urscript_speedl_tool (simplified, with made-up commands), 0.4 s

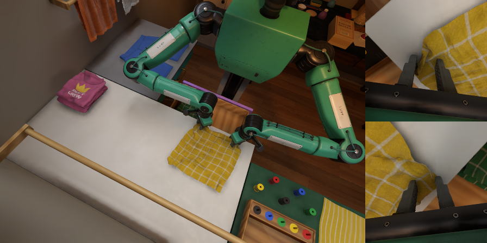R 172 870 476, 1 100 0, -34 0 94, 30. L 355 871 374, 0 100 1, -93 0 -36, 31. Base. Camera 1664, 8 87 49, 100 -9 0

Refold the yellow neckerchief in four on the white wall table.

right: speedl(in_tool([0.000, -0.008, 0.001, -0.01, 0.01, 0.00]), a=5)
right: rq_move(201)
left: speedl(in_tool([0.000, 0.008, 0.002, 0.00, 0.00, 0.00]), a=5)
left: rq_move(198)
set_base([0.000, 0.000, 0.000])
